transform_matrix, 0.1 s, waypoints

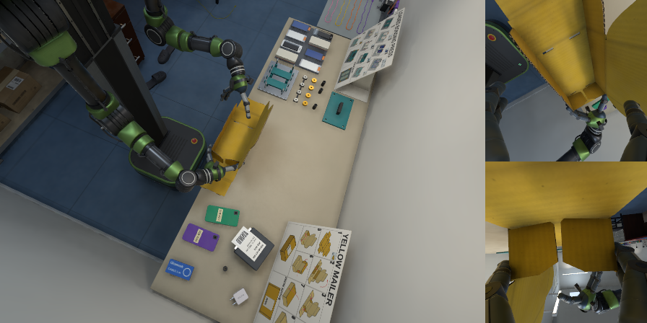R 517 -118 906, 1 90 -44, -100 2 1, 126, tips 0 -88 138, 12 72 146, -12 74 145. L 479 75 992, 12 -48 -87, 83 -43 36, 126, tips 0 92 134, 12 -90 136, -12 -90 135. Base. Camera 680 -490 1887, -7 36 -93, 92 39 8
right matrix: -0.018 -1.000 0.010 0.517 -0.439 0.017 0.898 -0.118 -0.898 0.012 -0.439 0.906; gripper: 0.126; thumb: 0.000 -0.088 0.138; index: 0.012 0.072 0.146; middle: -0.012 0.074 0.145
left matrix: 0.549 0.827 0.125 0.479 0.762 -0.433 -0.482 0.075 -0.344 0.359 -0.867 0.992; gripper: 0.126; thumb: 0.000 0.092 0.134; index: 0.012 -0.090 0.136; middle: -0.012 -0.090 0.135
base: 0.000 0.000 0.000

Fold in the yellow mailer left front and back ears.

right matrix: -0.017 -1.000 0.006 0.516 -0.444 0.013 0.896 -0.118 -0.896 0.013 -0.444 0.904; thumb: 0.000 -0.076 0.143; index: 0.012 0.063 0.149; middle: -0.012 0.066 0.148
left matrix: 0.483 0.872 0.081 0.477 0.733 -0.352 -0.583 0.141 -0.479 0.341 -0.809 0.984; middle: -0.012 -0.091 0.135
base: 0.000 0.000 0.001
